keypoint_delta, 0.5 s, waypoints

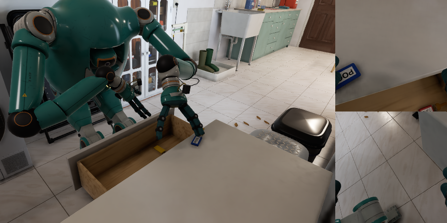R -89 461 863, 54 71 45, 32 32 -89, 126, tips 0 -75 146, 12 74 147, -12 74 147. L 60 384 540, 21 68 -70, -87 -19 -45, 126, tips 0 75 145, 12 -74 147, -12 -74 147. Camera 592, 3 50 87, 100 -6 0

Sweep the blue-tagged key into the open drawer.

R500500500t500500500i500500500m500500499 L500513500500500500501500499t500500500i500500500m500500500
